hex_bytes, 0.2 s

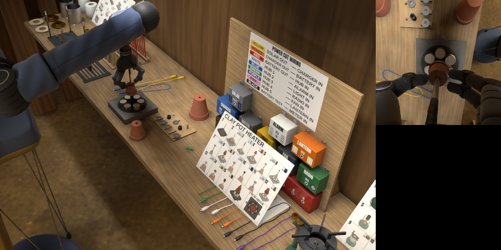R -280 1275 1901, 5 100 1, -82 5 -56, 40, tips 0 -33 159, 15 29 161, -15 30 161. Base. Camera 1439, 1 63 78, 100 -1 0

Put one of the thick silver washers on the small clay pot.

800802790800800800BF180080B7F38007F28008007FC7F4800800800
